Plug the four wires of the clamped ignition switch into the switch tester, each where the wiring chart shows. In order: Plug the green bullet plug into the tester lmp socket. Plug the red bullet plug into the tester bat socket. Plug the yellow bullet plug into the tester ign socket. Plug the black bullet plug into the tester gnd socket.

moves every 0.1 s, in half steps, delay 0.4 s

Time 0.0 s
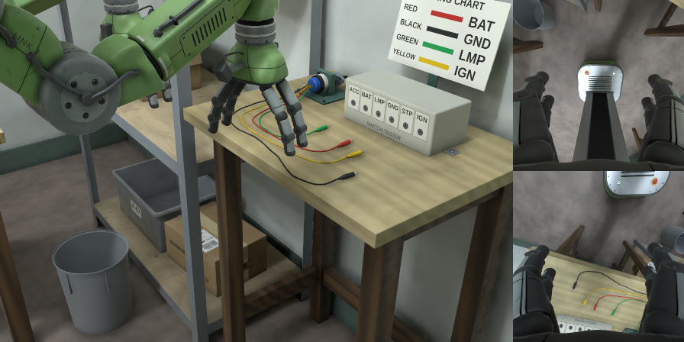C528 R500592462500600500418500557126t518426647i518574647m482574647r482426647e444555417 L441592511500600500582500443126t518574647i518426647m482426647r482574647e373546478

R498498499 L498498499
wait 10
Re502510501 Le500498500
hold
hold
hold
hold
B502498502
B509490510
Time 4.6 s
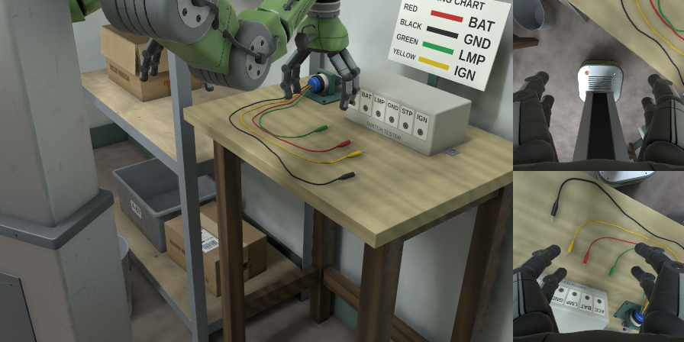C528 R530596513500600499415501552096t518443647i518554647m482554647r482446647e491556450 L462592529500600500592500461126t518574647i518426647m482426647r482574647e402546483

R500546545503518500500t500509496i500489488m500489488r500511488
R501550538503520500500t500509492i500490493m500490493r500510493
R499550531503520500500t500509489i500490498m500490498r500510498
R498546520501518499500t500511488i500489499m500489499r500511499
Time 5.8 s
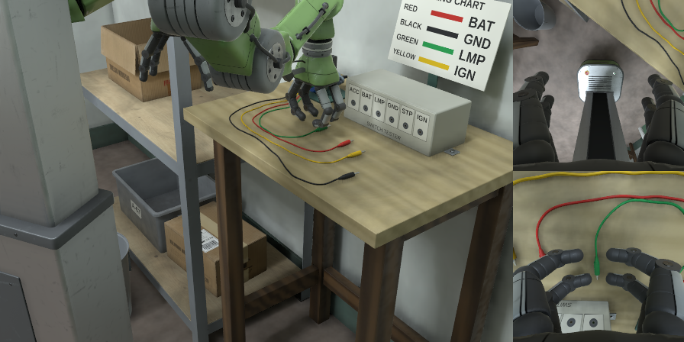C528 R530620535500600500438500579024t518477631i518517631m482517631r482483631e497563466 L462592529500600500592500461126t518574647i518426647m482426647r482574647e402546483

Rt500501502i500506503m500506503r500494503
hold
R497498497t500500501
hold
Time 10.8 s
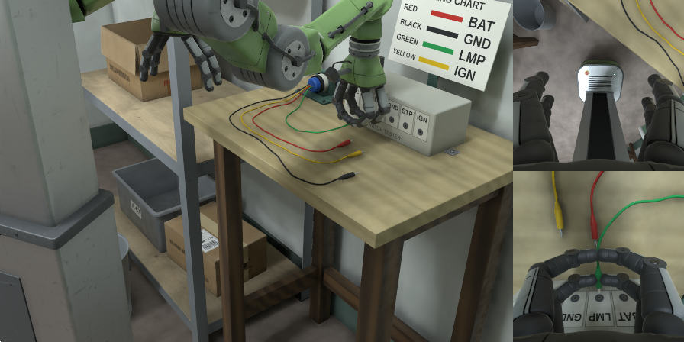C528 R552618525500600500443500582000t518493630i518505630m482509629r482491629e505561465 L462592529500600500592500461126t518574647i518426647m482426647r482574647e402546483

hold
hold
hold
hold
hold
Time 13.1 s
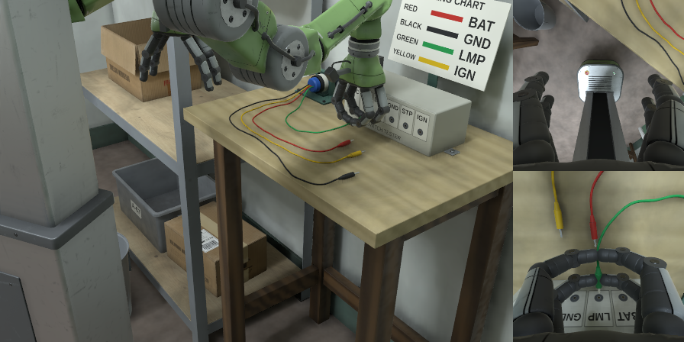C528 R552617526500600500443500582000t518493630i518505630m482509629r482491629e505561465 L462592529500600500592500461126t518574647i518426647m482426647r482574647e402546483

R512498508
R515496508
R519494509
R520494510
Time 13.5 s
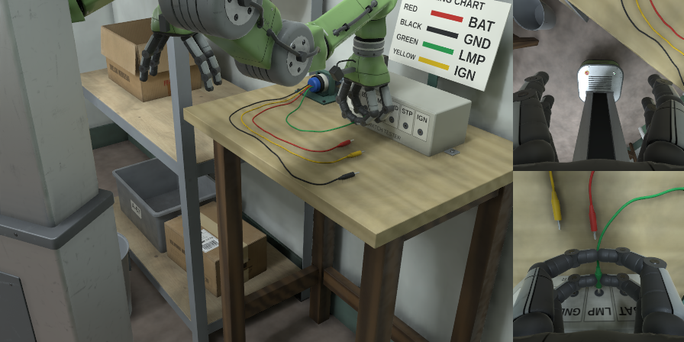C528 R555618528500600500443500582000t518493630i518505630m482509629r482491629e507560467 L462592529500600500592500461126t518574647i518426647m482426647r482574647e402546483

R522492512
R519494509
hold
hold
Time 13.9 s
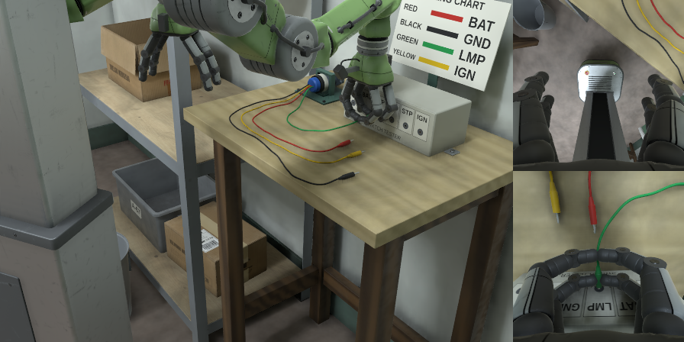C528 R557617529499600500443500582000t518493630i518505630m482509629r482491629e509559469 L461592529500600500592500461126t518574647i518426647m482426647r482574647e402546483

R504494501
R497496497
R496496496t500518486i500473477
R496496496
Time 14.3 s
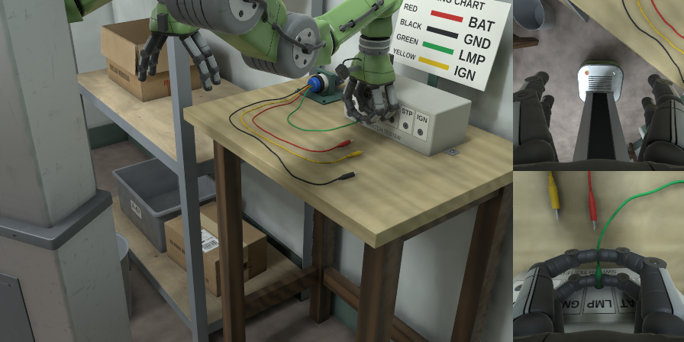C528 R558617529499600500443500582000t518493630i518505630m482509629r482491629e510558470 L461592529500600500592500461126t518574647i518426647m482426647r482574647e402546483

hold
hold
Ri500473477
Rt500512491i500480485m500481487r500519487
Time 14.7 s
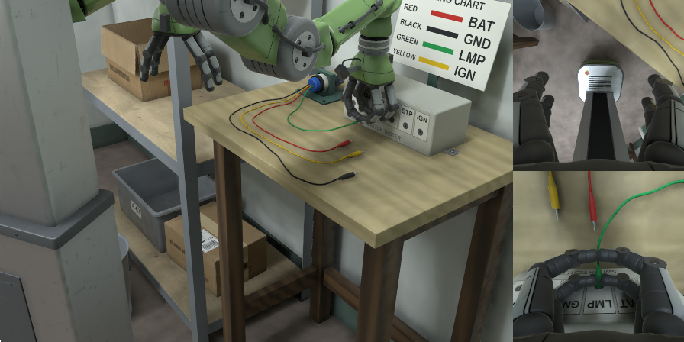C528 R557617529500600500443500582000t518493630i518505630m482509629r482491629e509559469 L462592529500600500592500461126t518574647i518426647m482426647r482574647e402546483

Rt500501497i500496495m500494496r500505496
Rt500492500i500509500m500505501r500495501
Rt500491501i500511501m500507501r500493501
Rt500492502i500511502m500507501r500493501
Rt500497501i500505501m500504501r500496501
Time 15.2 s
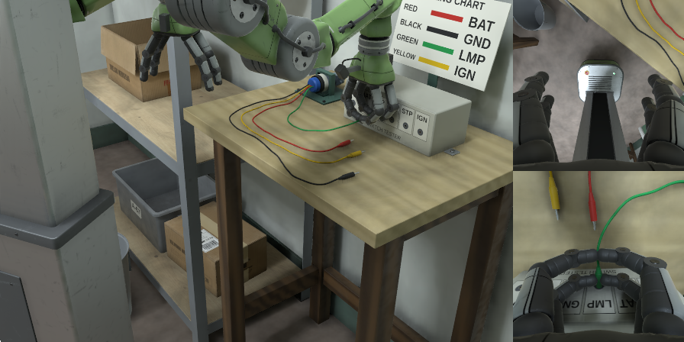C528 R557617529500600500443500582000t518493630i518505630m482509629r482491629e509559469 L462592529500600500592500461126t518574647i518426647m482426647r482574647e402546483

Ri500501500m500501500r500499500
Rt500501500r500501500
Rm500499500
hold
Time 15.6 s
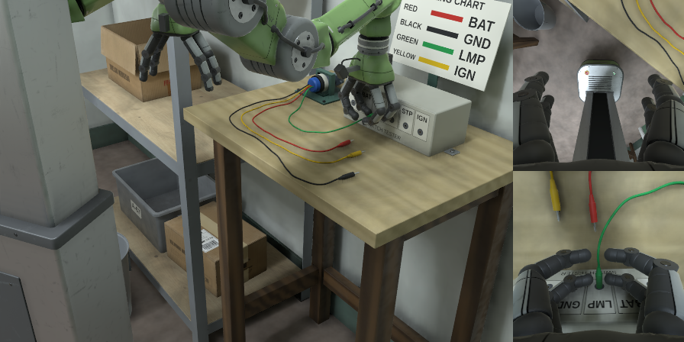C528 R557617529500600500443500582016t518484631i518516631m482516631r482484630e509559469 L462592529500600500592500461126t518574647i518426647m482426647r482574647e402546483

hold
R493488496
R487478491
R475470480500498500500
R462468468500496500500
R447472457500496500500
R438484449500496500500
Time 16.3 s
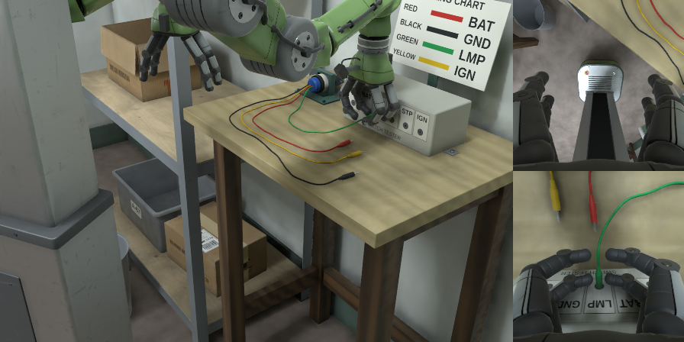C528 R557616529500600500443500582016t518484631i518516631m482515631r482484630e508559469 L462592529500600500592500461126t518574647i518426647m482426647r482574647e402546483

R435504447499494501500
R438522449
R456536463499496501500
R472544477500494500500
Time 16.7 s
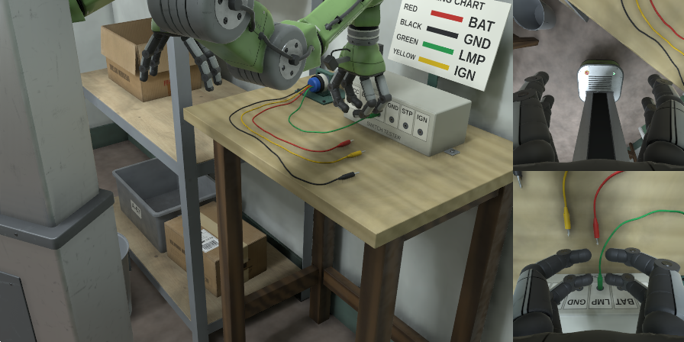C528 R550610523501600501442500581016t518484631i518516631m482515631r482485630e503561462 L462592529500600500592500461126t518574647i518426647m482426647r482574647e402546483

R485536489
R494526495499498501500
R499512499
hold
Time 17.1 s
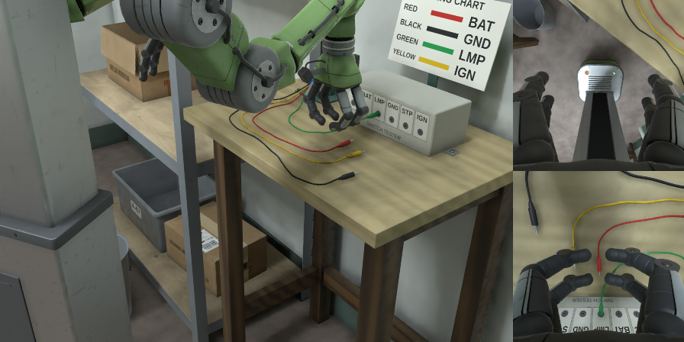C528 R537614513500600500439500579016t518484631i518516631m482515631r482485630e493565451 L462592529500600500592500461126t518574647i518426647m482426647r482574647e402546483

hold
hold
R500512497
R503524500
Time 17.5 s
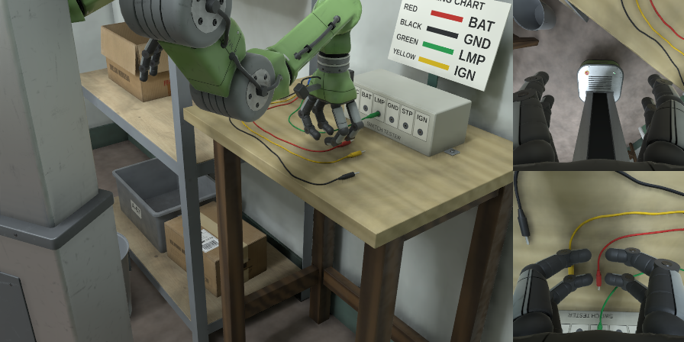C528 R536620512500600500437500578016t518484631i518516631m482515631r482485630e492567449 L462592529500600500592500461126t518574647i518426647m482426647r482574647e402546483

R509526508
R516520515
R519512517
R518508513
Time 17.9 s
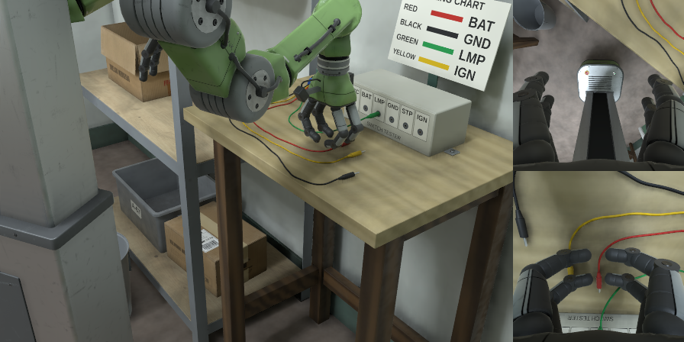C528 R536622511500600500437500578016t518484631i518516631m482515631r482485630e492567449 L462592529500600500592500461126t518574647i518426647m482426647r482574647e402546483

R512506508501500499500
R504508504
hold
R499502499
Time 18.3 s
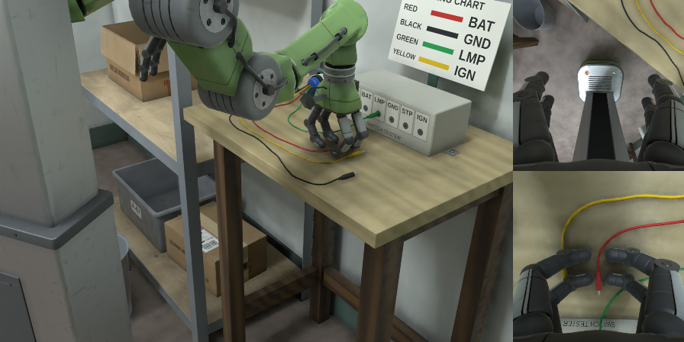C528 R540626515500600500437500578016t518484631i518516631m482515631r482485630e494568452 L462592529500600500592500461126t518574647i518426647m482426647r482574647e402546483

hold
hold
Rt500504500i500495500m500495500r500505500
hold
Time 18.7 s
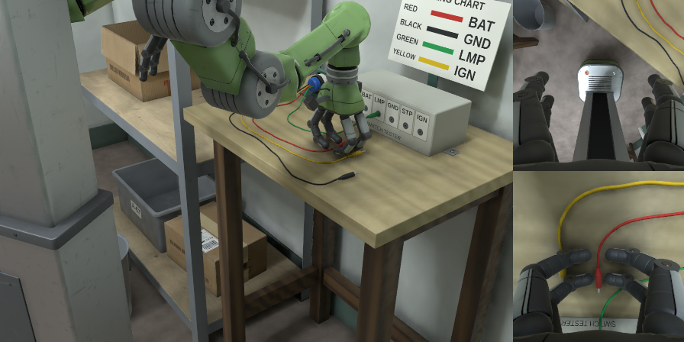C528 R541627516500600500437500578015t518485630i518516630m482515630r482485630e495567453 L462592529500600500592500461126t518574647i518426647m482426647r482574647e402546483

Rt500504500i500495500m500495500r500505500
Rt500503500i500495500m500495500r500505500
Rt500503500i500496500m500501500r500499500
Rt500503500i500495500m500501500r500499500
Rt500504500i500495500
Rt500504500
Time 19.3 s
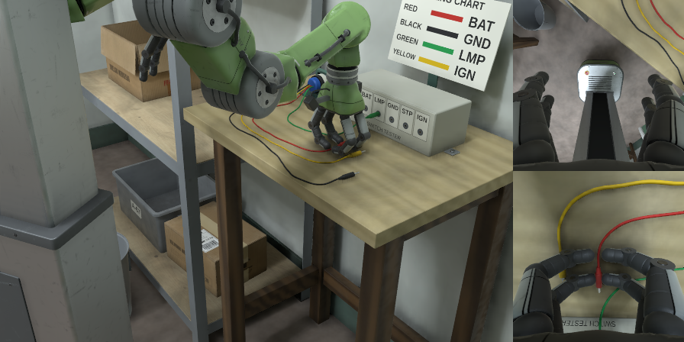C528 R541627516500600500437500578007t518489630i518511630m482511630r482489630e495568454 L462592529500600500592500461126t518574647i518426647m482426647r482574647e402546483

Rt500504500i500495500
Rt500504500
Rt500504497i500493496m500494497r500506497
Rt500511491i500483487m500483489r500517489
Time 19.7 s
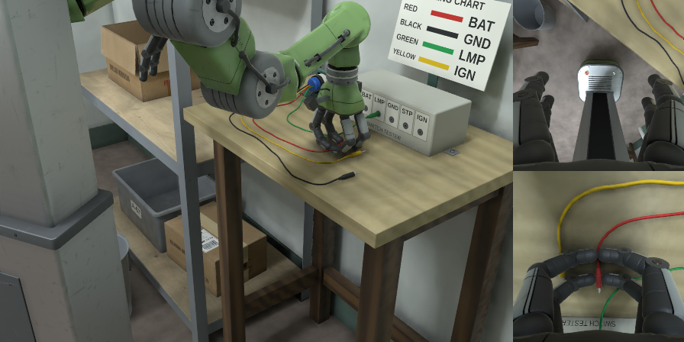C528 R541627516500600500437500578000t518492630i518507630m482512630r482488630e495568453 L462592529500600500592500461126t518574647i518426647m482426647r482574647e402546483

Rt500517485i500474477m500475481r500525481
Rt500519485i500472476m500474480r500526480
hold
hold
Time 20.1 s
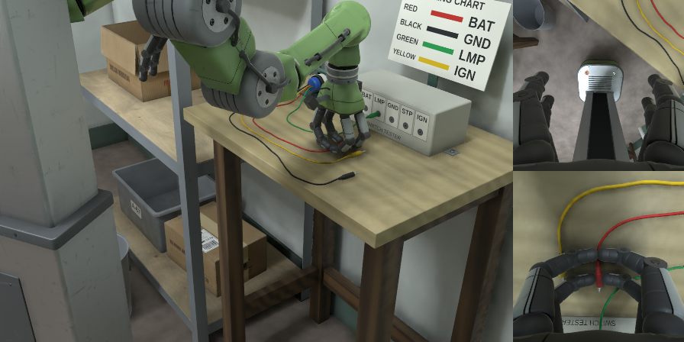C528 R541627516500600500437500578000t518493631i518506632m482511630r482489630e495567454 L462592529500600500592500461126t518574647i518426647m482426647r482574647e402546483

hold
R498492496
R494482492
R484472485
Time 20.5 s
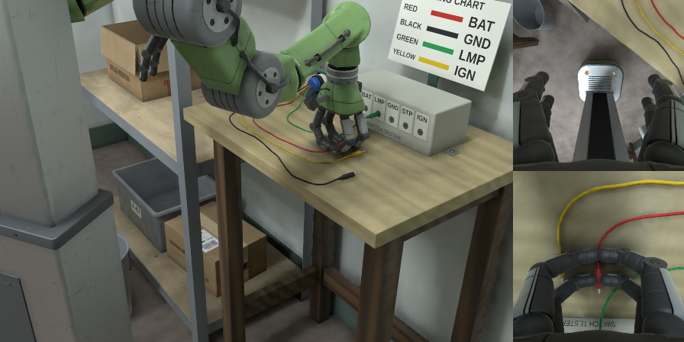C528 R541627516500600500437500578000t518494630i518506630m482509629r482491629e495568454 L462592529500600500592500461126t518574647i518426647m482426647r482574647e402546483

R473464479
R479446487
R492434503499500499500
R505450534494502497500
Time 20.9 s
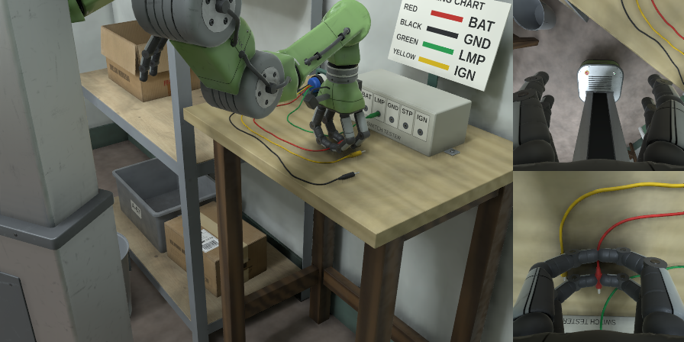C528 R541626515500600500437500578000t518494630i518506630m482509629r482491629e495567453 L462592529500600500592500461126t518574647i518426647m482426647r482574647e402546483

R513474560490504493500
R519498571487506491500
R522512568487506491500
R527518554487506491500
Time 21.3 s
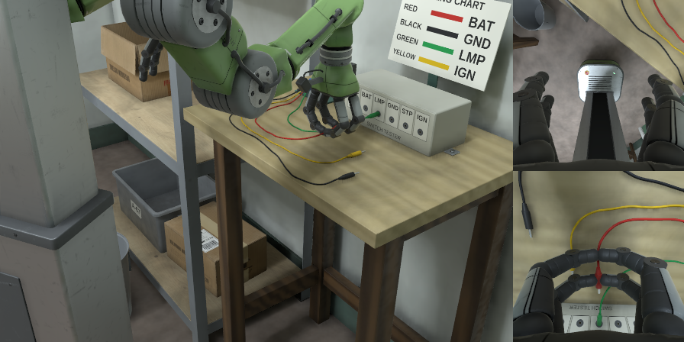C528 R537615513501600500437500578000t518494630i518506630m482509629r482491629e493566451 L462592529500600500592500461126t518574647i518426647m482426647r482574647e402546483

R530518538488506489500
R522514523492504490500
R513508512497502494500
R506504503
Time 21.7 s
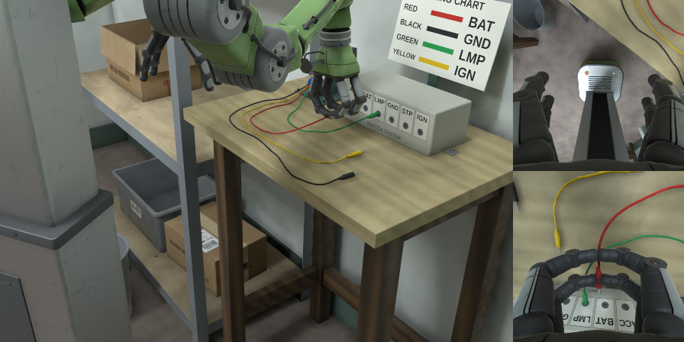C528 R541614527506599491441511580000t518494630i518506630m482509629r482491629e500561466 L462592529500600500592500461126t518574647i518426647m482426647r482574647e402546483

hold
hold
hold
hold
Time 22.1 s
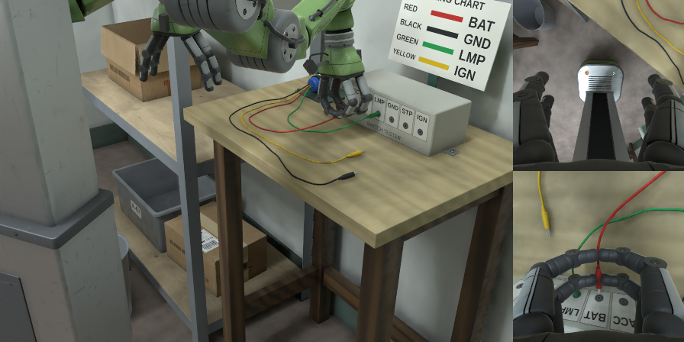C528 R547617533511598483444520580000t518494630i518506630m482509629r482491629e503558475 L462592529500600500592500461126t518574647i518426647m482426647r482574647e402546483

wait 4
R504500501
R509500505
R510498507
R510498507
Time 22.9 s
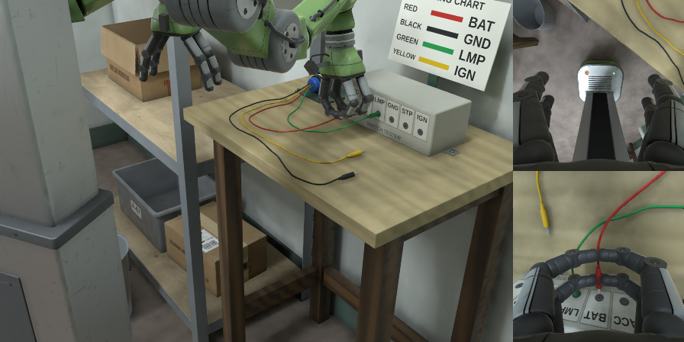C528 R547617533511598484444520581000t518494630i518506630m482509629r482491629e503558475 L462592529500600500592500461126t518574647i518426647m482426647r482574647e402546483

R512498508
R513498509
R515496508
R517494508
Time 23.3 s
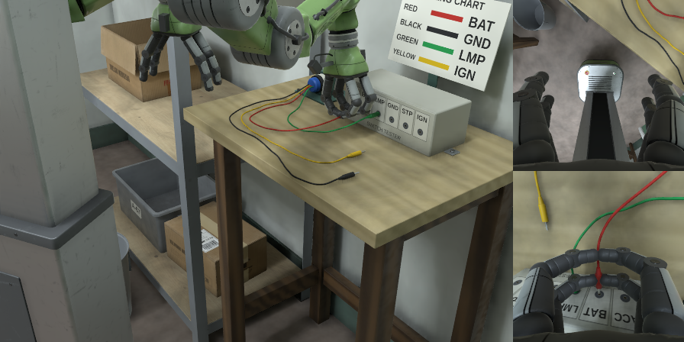C528 R549617534511598484444520581000t518494630i518506630m482509629r482491629e505557476 L462592529500600500592500461126t518574647i518426647m482426647r482574647e402546483

R520494507
R522494509
R519494506
hold
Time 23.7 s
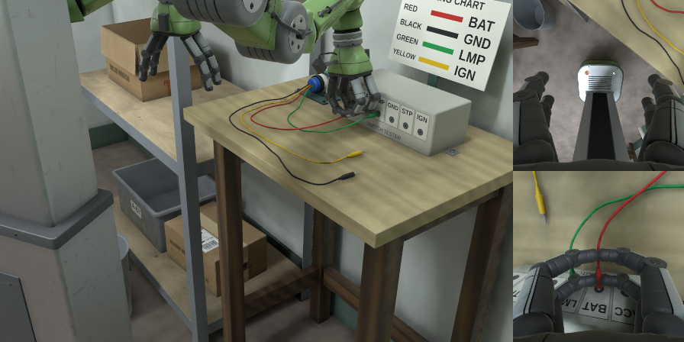C528 R551617536511598484444520580000t518494630i518506630m482509629r482491629e506556479 L461592529500600500592500461126t518574647i518426647m482426647r482574647e402546483

hold
hold
R506496500
R497496497
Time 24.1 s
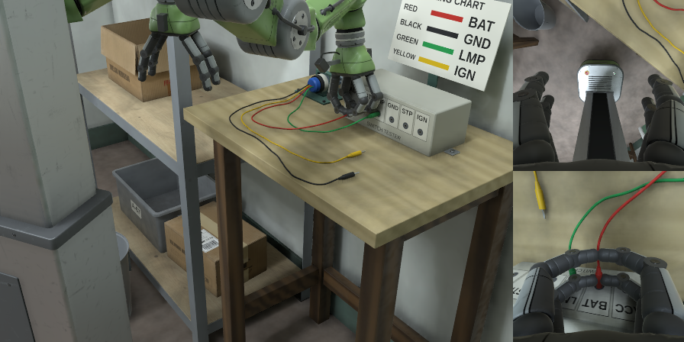C528 R552617536511598483444520580000t518494630i518506630m482509629r482491629e508555480 L461592529500600500592500461126t518574647i518426647m482426647r482574647e402546483

R496498496
hold
hold
hold
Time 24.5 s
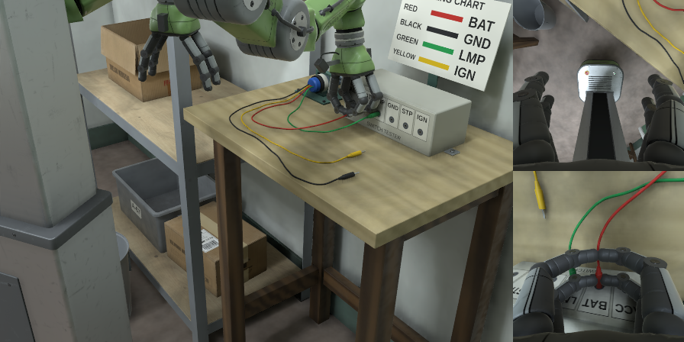C528 R552617536512598484444520580000t518494630i518506630m482509629r482491629e507555480 L461592529500600500592500461126t518574647i518426647m482426647r482574647e402546483

Ri500473477r500525481
Rt500512490i500480484m500481487r500519487
Rt500500497i500496495m500494496r500505496
Rt500492500i500508500m500505501r500495501
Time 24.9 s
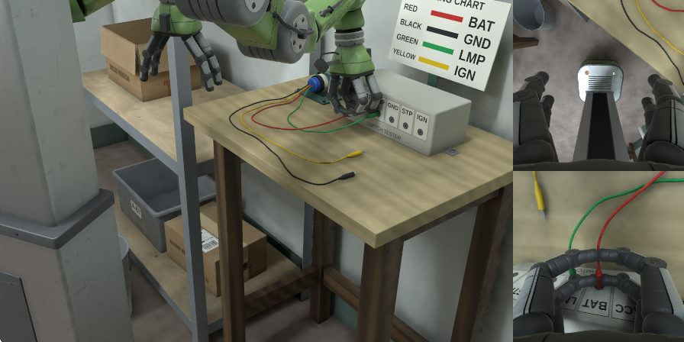C528 R552617536511598484444520580000t518494630i518506630m482509629r482491629e507555479 L462592529500600500592500461126t518574647i518426647m482426647r482574647e402546483

Rt500491501i500511501m500507502r500493502
Rt500492502i500511502m500507502r500493502
Rt500497501i500505501m500504501r500496501
Ri500501500m500501500r500499500
hold
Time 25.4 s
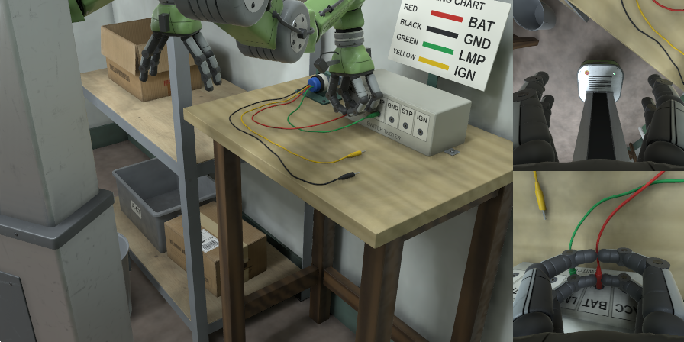C528 R552617536511598484444520580004t518489629i518509629m482512630r482489629e507555479 L462592529500600500592500461126t518574647i518426647m482426647r482574647e402546483

Rm500499500
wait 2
R494486492
R489474485
R484468467503502503500
R482468446506502505500
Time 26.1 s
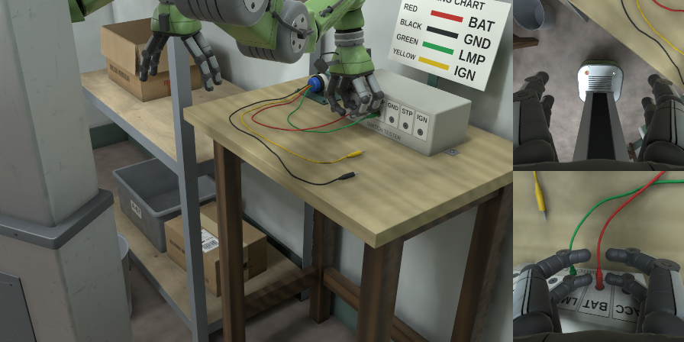C528 R552617536511598484444520581016t518484631i518516631m482516631r482484631e507555479 L462592529500600500592500461126t518574647i518426647m482426647r482574647e402546483

R480474423509502505500
R480484409510504507500
R481502402509504508500
R482520409509504508500
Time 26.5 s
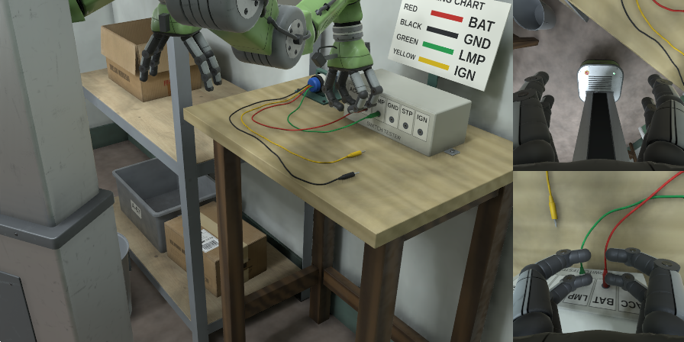C528 R550612531510598486445518581016t518484631i518516631m482516631r482484631e505557475 L462592529500600500592500461126t518574647i518426647m482426647r482574647e402546483

R488536430509504508500
R492542455507502507500
R495538476506502505500
R497528489504502504500
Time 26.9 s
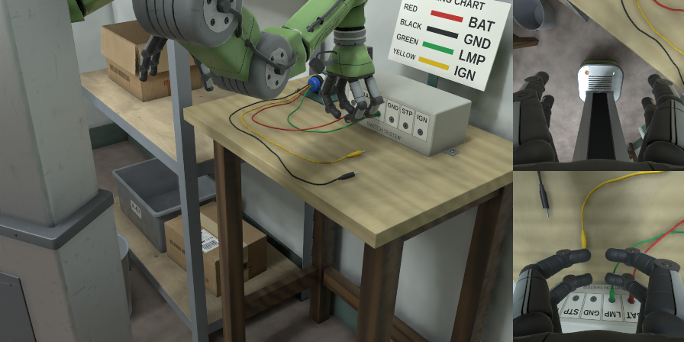C528 R546611513505600494446508584016t518484631i518516631m482516631r482484631e498562458 L462592529500600500592500461126t518574647i518426647m482426647r482574647e402546483

hold
R499502499
hold
hold
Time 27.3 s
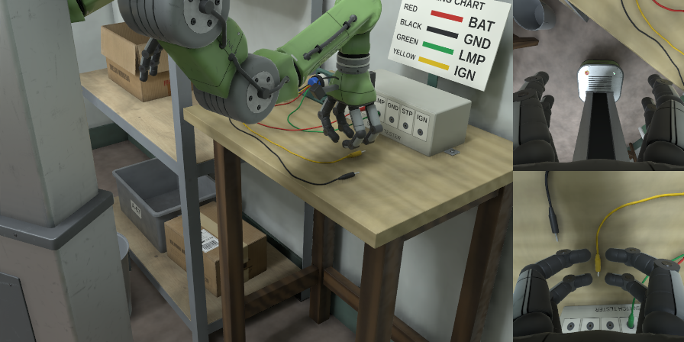C528 R544619504500600499447501585016t518484631i518516631m482516631r482484631e493567448 L462592529500600500592500461126t518574647i518426647m482426647r482574647e402546483

R499510499
R500522497
R498528496
R499528499
R499522499
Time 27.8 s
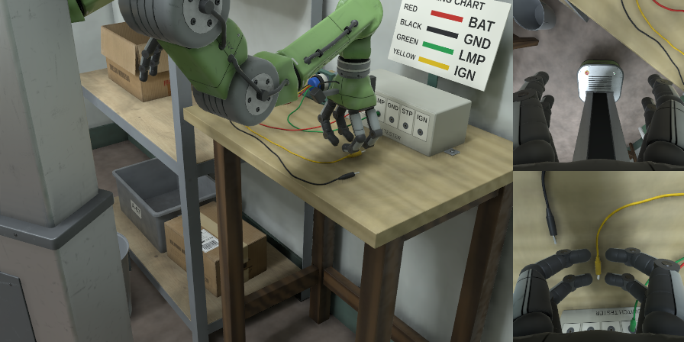C528 R544620504500600500447500585016t518484631i518516631m482516631r482484631e493567448 L462592529500600500592500461126t518574647i518426647m482426647r482574647e402546483

R499514499
R499506499
hold
hold
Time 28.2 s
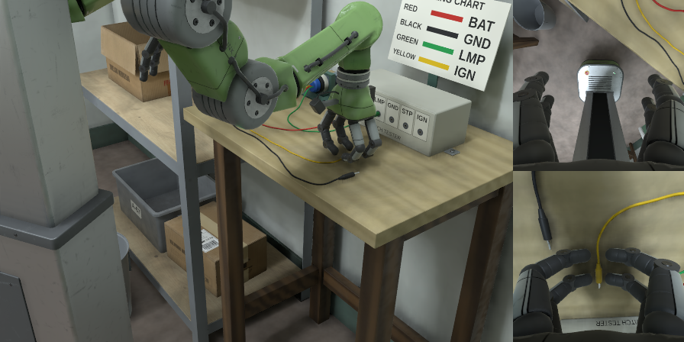C528 R544626504500600500447500585016t518484631i518516631m482516631r482484631e493569447 L462592529500600500592500461126t518574647i518426647m482426647r482574647e402546483

Ri500499500
Rt500502500i500497500m500497500r500503500
Rt500505500i500495500m500495500r500505500
Ri500495500
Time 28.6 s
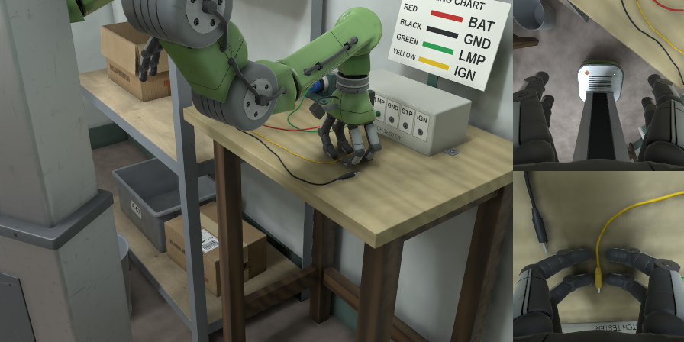C528 R544627504500600500447500585016t518484631i518516630m482515631r482484630e493569447 L462592529500600500592500461126t518574647i518426647m482426647r482574647e402546483

Rt500504500i500495500m500495500r500505500
Rt500503500i500496500m500495500r500505500
Rt500503500i500496500m500501500r500499500
Rt500503500i500495500m500501500
Rt500504500
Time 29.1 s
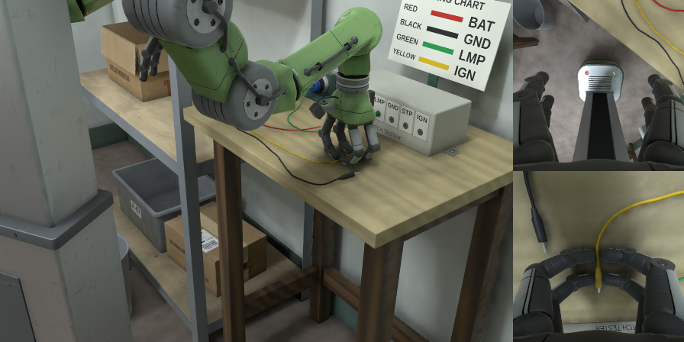C528 R544627504500600500447500585007t518489630i518511630m482511630r482488630e493569447 L462592529500600500592500461126t518574647i518426647m482426647r482574647e402546483

Ri500495500
Rt500504500i500495500
Rt500503498i500494497m500494498r500506498
Rt500511492i500483488m500483490r500517490
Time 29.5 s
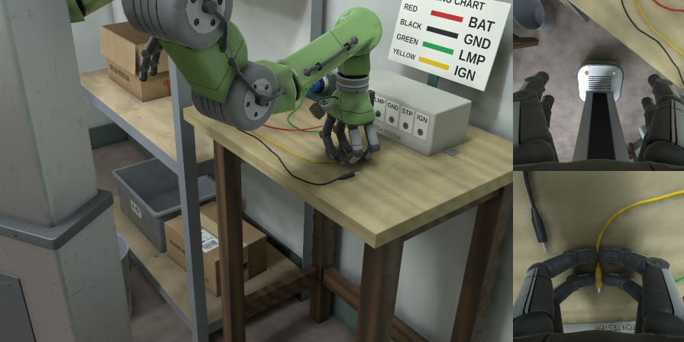C528 R544627504500600500447500585000t518492630i518507630m482511630r482488630e493569447 L462592529500600500592500461126t518574647i518426647m482426647r482574647e402546483

Rt500517486i500475478m500475481r500525481
Rt500519485i500472476m500474479r500526480
hold
Rm500475480
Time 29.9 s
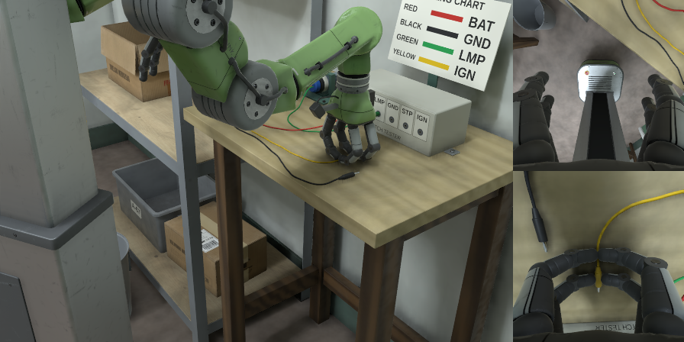C528 R544627504500600500447500585000t518493631i518506631m482510630r482489630e493569447 L462592529500600500592500461126t518574647i518426647m482426647r482574647e402546483

hold
hold
hold
R498494496
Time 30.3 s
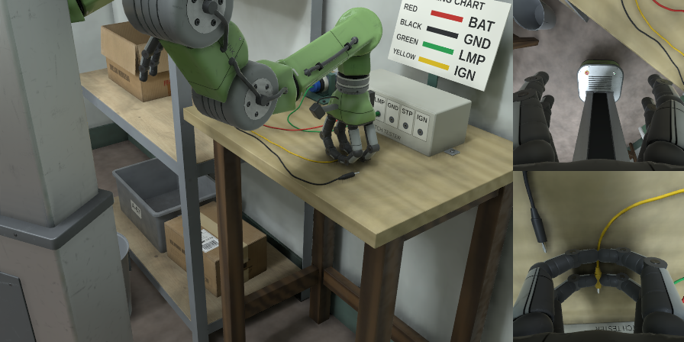C528 R544627504500600500447500585000t518494630i518506630m482508629r482490629e493569447 L462592529500600500592500461126t518574647i518426647m482426647r482574647e402546483

R501484496
R507466495
R518456492501498499500
R539456487500496500500
R559462483500496500500
R572476486500496500500
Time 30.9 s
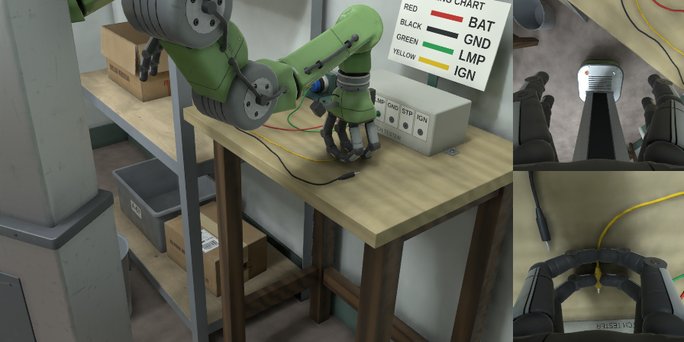C528 R545624504500600500447500585000t518494630i518506630m482508629r482490629e493568447 L462592529500600500592500461126t518574647i518426647m482426647r482574647e402546483

R575490492
R564500501499496499500
R547504507
R527504508
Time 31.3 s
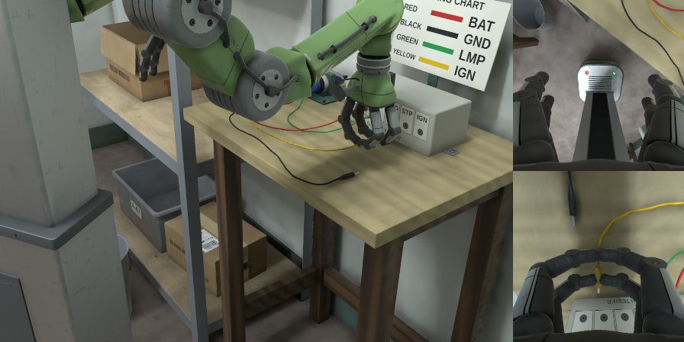C528 R554617501500600501445500584000t518494630i518506630m482508629r482490629e497566449 L462592529500600500592500461126t518574647i518426647m482426647r482574647e402546483

R513500506
R504498501
hold
R497498500
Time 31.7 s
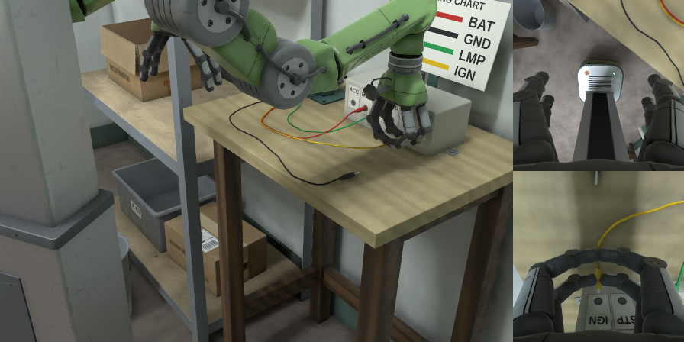C528 R567617502500600500443500582000t518494630i518506630m482508629r482490629e506564454 L462592529500600500592500461126t518574647i518426647m482426647r482574647e402546483

hold
hold
hold
hold
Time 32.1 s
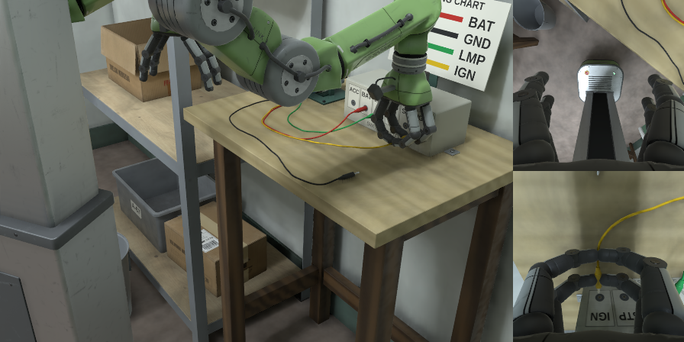C528 R569617502500600500443500582000t518494630i518506630m482508629r482490629e508563455 L462592529500600500592500461126t518574647i518426647m482426647r482574647e402546483

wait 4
R497498500500498500500
hold
hold
R501498501
R507498504500502500500
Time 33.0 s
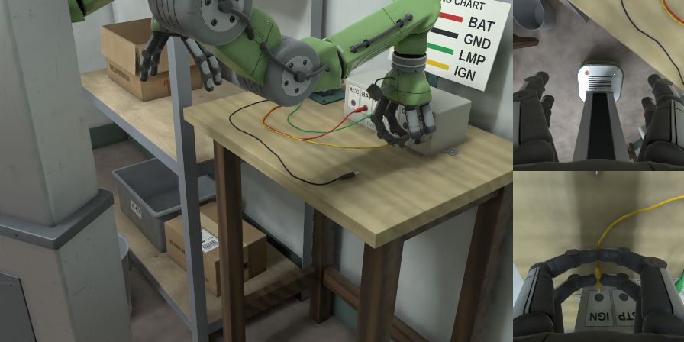C528 R569618502500600500443500582000t518494630i518506630m482508629r482490629e508563456 L462592529500600500592500461126t518574647i518426647m482426647r482574647e402546483

R510496507
R510496507
R510498507
R512498508
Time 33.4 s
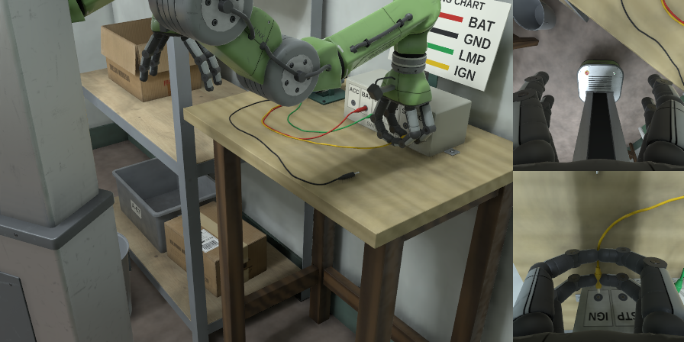C528 R569618503500600500443500582000t518494630i518506630m482508629r482490629e508563456 L462592529500600500592500461126t518574647i518426647m482426647r482574647e402546483

R513496509
R516494512
R519494512
R521492513
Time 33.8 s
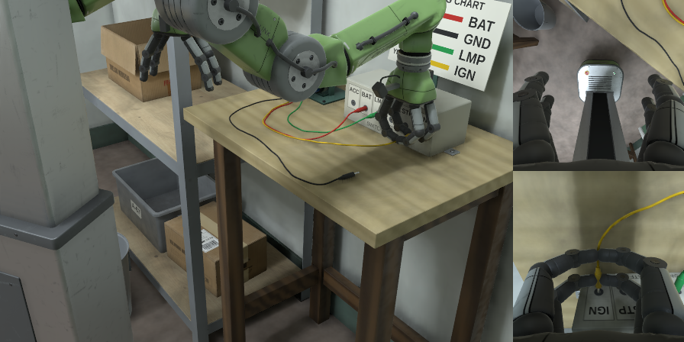C528 R571618504500600500443500582000t518494630i518506630m482508629r482490629e510562458 L462592529500600500592500461126t518574647i518426647m482426647r482574647e402546483

hold
hold
R504494501
R497496497
